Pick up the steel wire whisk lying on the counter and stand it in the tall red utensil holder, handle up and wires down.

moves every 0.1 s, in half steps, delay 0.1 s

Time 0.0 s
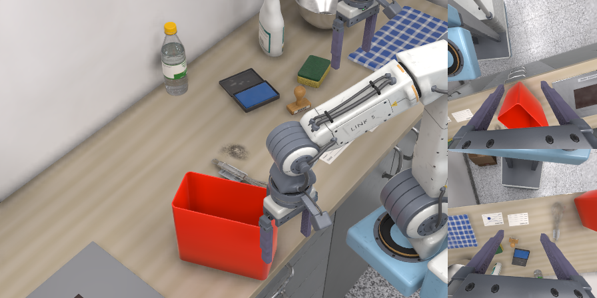C547 R561728526500600500420500439080e632667505 L521747419500600500421500439080e587663443

hold
L498500508
L494498519
L488498545
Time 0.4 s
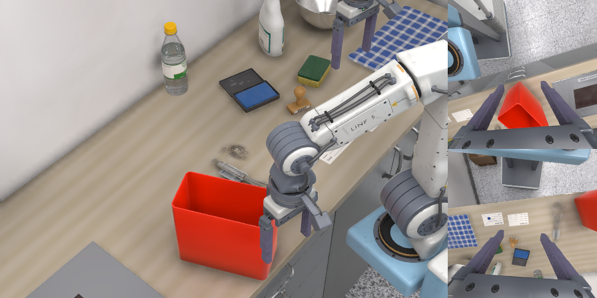C547 R561728526500600500420500439080e632667505 L521747419500600500421500439080e587663443

L482496572498498499500
L474496599497496497500
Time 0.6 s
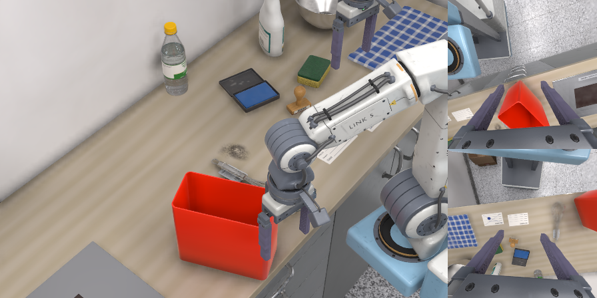C547 R561728526500600500420500439080e632667505 L520747421500600500421500439080e588663443

L468496618493494496476
L467500628494492494500
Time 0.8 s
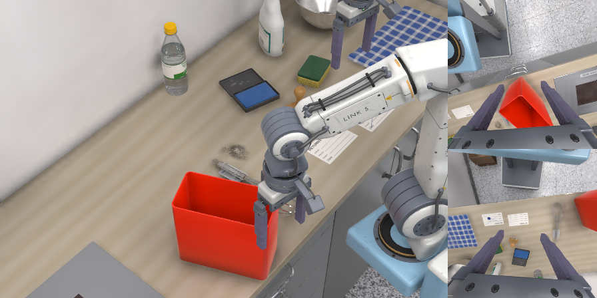C547 R561728526500600500420500439080e632667505 L518746428500600499421500439080e588663443

L465502634494492494500
L464506636494492494500
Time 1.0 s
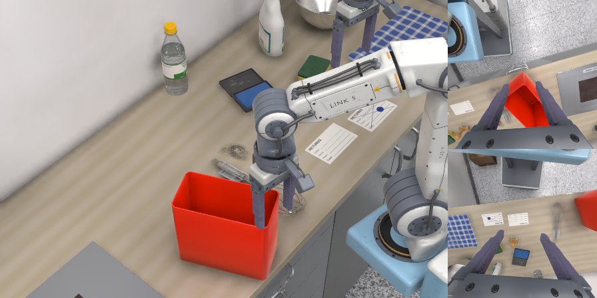C547 R561728526500600500420500439080e632667505 L516746438502600497422499437056e585663442

L464508636494492494500
L464512636494492494500
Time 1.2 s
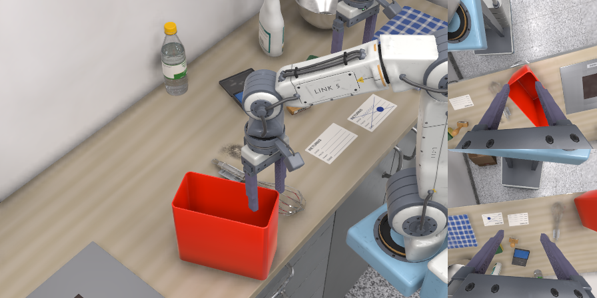C547 R561728526500600500420500439080e632667505 L513746448504600495424499436056e580663442

L464516636494492494500
L465520634494492492500
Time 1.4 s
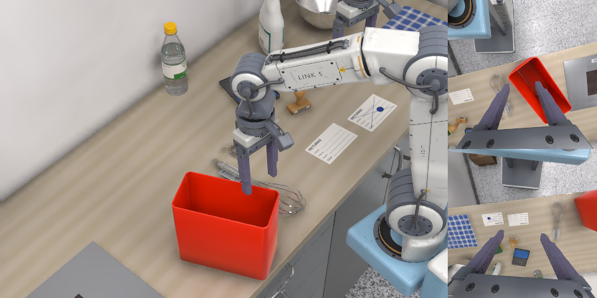C547 R561728526500600500420500439080e632667505 L510747459506600492425499434056e574664444

L465526634494492492500
L464534631496492492500
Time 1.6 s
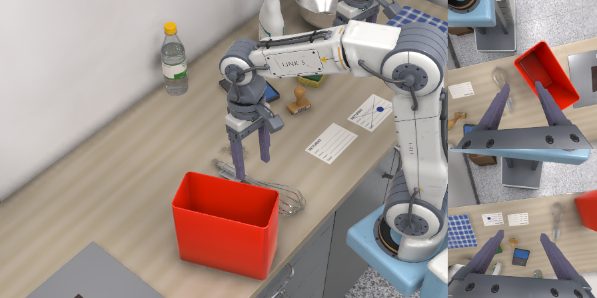C547 R561728526500600500420500439080e632667505 L507748469508599490426499432056e567665448

L464540629495492494500
L465550625494492494500
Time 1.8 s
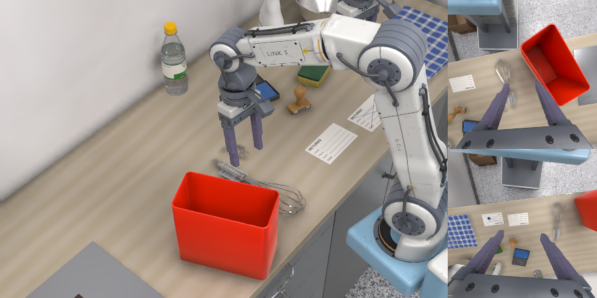C547 R561728526500600500420500439080e632667505 L504751480510599489428500431056e560667454

L467558622494492494500
L466570615494492494500
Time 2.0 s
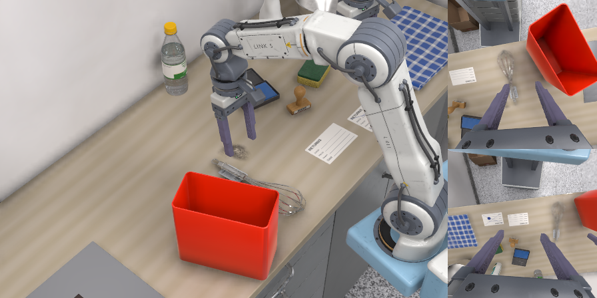C547 R561728526500600500420500439080e632667505 L501754490512598488429500429056e553671460

L467582607495492494500
L470594596496492492500
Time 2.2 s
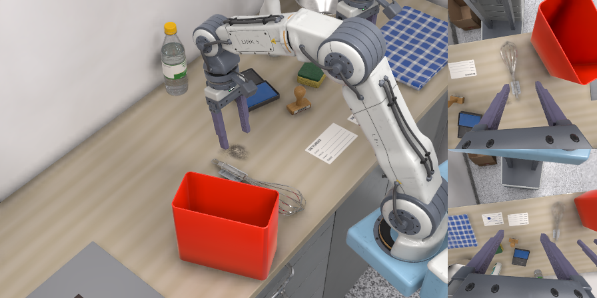C547 R561728526500600500420500439080e632667505 L498759499515598486431500428056e547676467

L473606582494492492500
L478614564
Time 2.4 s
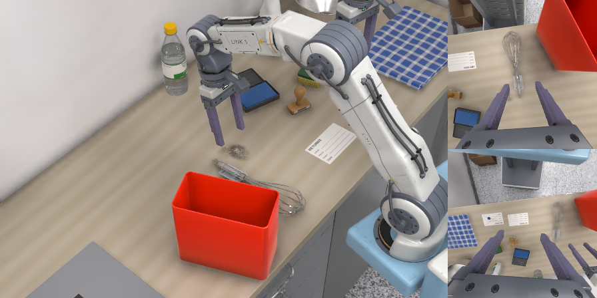C547 R561728526500600500420500439080e632667505 L496766507517597484433500426056e541683474

L481616547495494494500
L486602531
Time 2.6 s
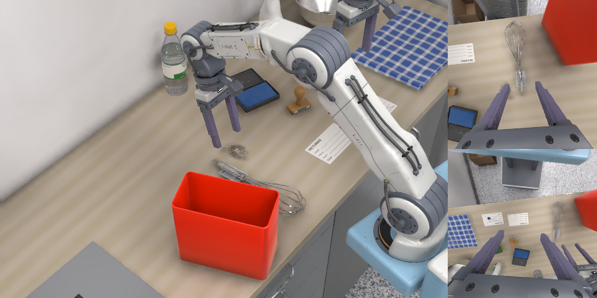C547 R561728526500600500420500439080e632667505 L494775513519597483434500425056e536690480

L490578518
L495550509
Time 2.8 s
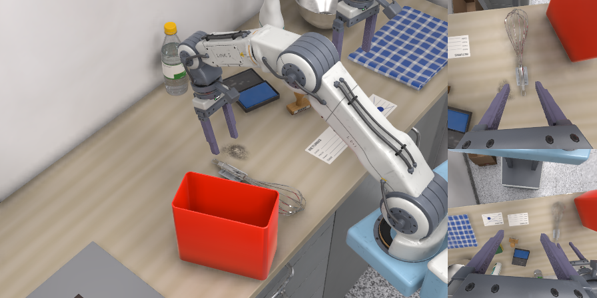C547 R561728526500600500420500439080e632667505 L493784516521596482435500424056e532696484

hold
hold
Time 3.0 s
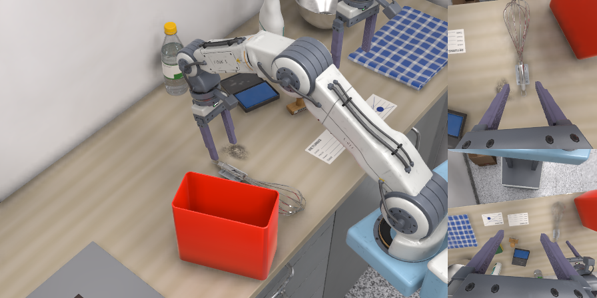C547 R561728526500600500420500439080e632667505 L492789517521596482435500424056e531699485

hold
hold
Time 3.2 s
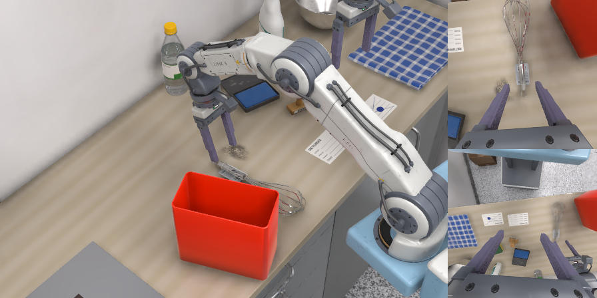C547 R561728526500600500420500439080e632667505 L492790517521596482435500424056e530699485

L500500500
hold
L503508499
L505520497
